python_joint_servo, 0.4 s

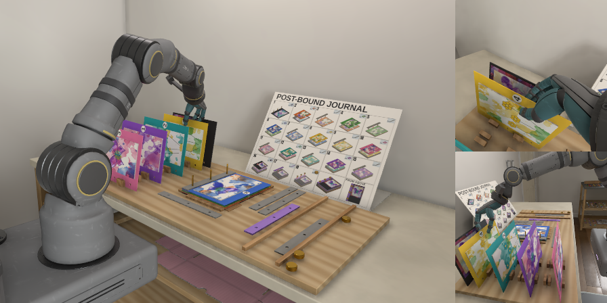R joints -5 33 20 75 -1 33 29, 604 249 989, -6 46 -89, 100 0 -7, 17, tips 13 24 104, 18 54 105, 4 54 105. Torso joints 488. Base. Camera -279 -631 1254, 75 60 -28, 64 -77 5
arm.servo_j([-0.088, 0.579, 0.349, 1.303, -0.017, 0.579, 0.500])
arm.gripper.move(0.017)
arm.move_thumb(0.013, 0.024, 0.104)
arm.move_index(0.018, 0.054, 0.105)
arm.move_middle(0.004, 0.054, 0.105)
torso.move(0.488)
base.move(0.000, 0.000, 0.000)

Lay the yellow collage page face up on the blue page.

arm.servo_j([-0.088, 0.580, 0.349, 1.302, -0.017, 0.580, 0.500])
arm.gripper.move(0.006)
arm.move_thumb(0.013, 0.030, 0.104)
arm.move_index(0.018, 0.048, 0.105)
arm.move_middle(0.004, 0.048, 0.105)
